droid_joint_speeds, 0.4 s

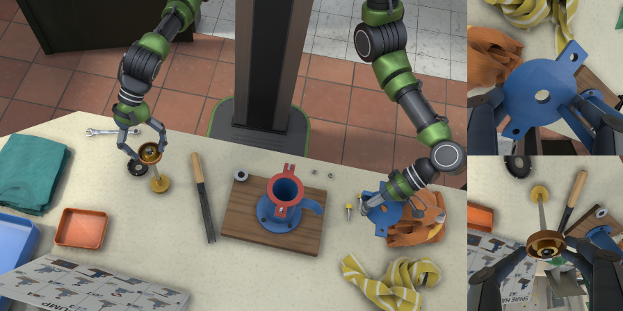R joints 8 -10 113 -12 -58 -119, 523 -251 221, 39 33 -86, -57 82 5, 54, tips 0 -36 145, 12 37 147, -12 33 146. L joints 31 15 76 52 -91 89, 551 370 160, 12 -17 -98, 48 -85 20, 66, tips 0 43 143, 12 -41 145, -12 -39 145. Torso joints 831. Camera 1038 64 1277, -45 -8 -89, -18 98 1

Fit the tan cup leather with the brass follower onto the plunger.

[0.00, 0.02, -0.53, -0.10, 0.50, 0.16, 0.69, 0.000, 0.000, 0.000, 0.000, 0.000, 0.000, 0.000, 0.000, 0.000, 0.00, 0.00, 0.00, 0.00, 0.00, 0.00, 0.59, 0.000, 0.000, 0.000, 0.000, 0.000, 0.000, 0.000, 0.000, 0.000, 0.000]
